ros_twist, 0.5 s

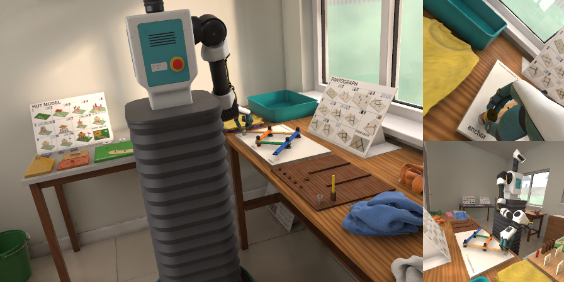R 428 -397 58, 1 0 -100, 6 -100 0, 17, tips 13 31 124, 23 62 125, 6 63 125, -10 43 56, -22 42 51. Base. Camera -1266 114 634, 92 -18 -34, -24 -96 -12

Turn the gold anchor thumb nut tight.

twist: {linear: {x: 0.000, y: 0.000, z: 0.000}, angular: {x: 0.00, y: 0.00, z: -0.09}}
gripper: {position: 0.002}
thumb: {thumb_x: 0.000, thumb_y: 0.000, thumb_z: 0.000}
index: {index_x: 0.000, index_y: 0.000, index_z: 0.000}
middle: {middle_x: 0.000, middle_y: 0.000, middle_z: 0.000}
ring: {ring_x: 0.000, ring_y: 0.000, ring_z: 0.000}
little: {little_x: 0.000, little_y: 0.000, little_z: 0.000}
cmd_vel: {linear: {x: 0.000, y: 0.000}, angular: {z: 0.000}}
